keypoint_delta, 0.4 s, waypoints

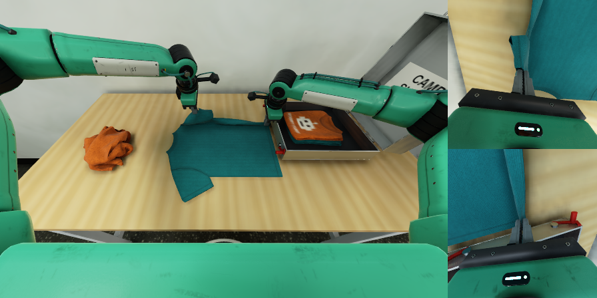R 192 440 522, 1 97 26, -1 -26 97, 4. L -120 371 516, -1 96 27, 1 27 -96, 2. Base. Head 0 50. Camera 481, 0 77 64, 100 0 0

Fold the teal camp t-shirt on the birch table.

R499502484500498514500498504 L499521438501490535501488525
